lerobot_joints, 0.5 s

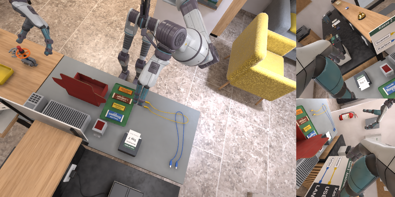R joints 93 63 -67 101 103 -51 -73, 761 -270 1285, 69 4 -72, -3 100 3, 119, tips 21 -14 152, 30 130 154, 6 130 155. L joints 84 41 -39 98 53 -101 35, 762 265 1328, 0 0 -100, -100 0 0, 119, tips 22 14 152, 30 -130 154, 6 -130 154. Torso joints 547. Base. Camera 1127 294 1992, -44 1 -90, -35 92 18
{"right_j1.pos": 93.5, "right_j2.pos": 63.1, "right_j3.pos": -67.4, "right_j4.pos": 101.1, "right_j5.pos": 103.1, "right_j6.pos": -51.2, "right_j7.pos": -72.6, "right_grip.pos": 100, "right_thumb_x.pos": 21.4, "right_thumb_y.pos": -13.6, "right_thumb_z.pos": 151.9, "right_index_x.pos": 29.9, "right_index_y.pos": 129.6, "right_index_z.pos": 153.6, "right_middle_x.pos": 5.8, "right_middle_y.pos": 130.3, "right_middle_z.pos": 154.5, "left_j1.pos": 83.9, "left_j2.pos": 41.5, "left_j3.pos": -38.8, "left_j4.pos": 98.3, "left_j5.pos": 52.8, "left_j6.pos": -101.3, "left_j7.pos": 34.6, "left_grip.pos": 100, "left_thumb_x.pos": 21.5, "left_thumb_y.pos": 13.6, "left_thumb_z.pos": 151.9, "left_index_x.pos": 29.9, "left_index_y.pos": -129.6, "left_index_z.pos": 153.6, "left_middle_x.pos": 5.8, "left_middle_y.pos": -130.1, "left_middle_z.pos": 154.5, "t1.pos": 547.2, "forward.pos": 0.0, "left.pos": 0.0, "turn_left.pos": 0.0}

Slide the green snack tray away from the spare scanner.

{"right_j1.pos": 94.2, "right_j2.pos": 59.9, "right_j3.pos": -63.2, "right_j4.pos": 96.9, "right_j5.pos": 109.4, "right_j6.pos": -69.6, "right_j7.pos": -62.7, "right_grip.pos": 100, "right_thumb_x.pos": 21.2, "right_thumb_y.pos": -13.5, "right_thumb_z.pos": 151.9, "right_index_x.pos": 30.0, "right_index_y.pos": 129.5, "right_index_z.pos": 153.6, "right_middle_x.pos": 5.7, "right_middle_y.pos": 130.2, "right_middle_z.pos": 154.5, "left_j1.pos": 84.1, "left_j2.pos": 41.5, "left_j3.pos": -38.7, "left_j4.pos": 98.3, "left_j5.pos": 52.9, "left_j6.pos": -101.4, "left_j7.pos": 34.6, "left_grip.pos": 100, "left_thumb_x.pos": 21.5, "left_thumb_y.pos": 13.6, "left_thumb_z.pos": 151.9, "left_index_x.pos": 29.9, "left_index_y.pos": -129.6, "left_index_z.pos": 153.6, "left_middle_x.pos": 5.8, "left_middle_y.pos": -130.1, "left_middle_z.pos": 154.5, "t1.pos": 546.6, "forward.pos": 0.0, "left.pos": 0.1, "turn_left.pos": 0.0}
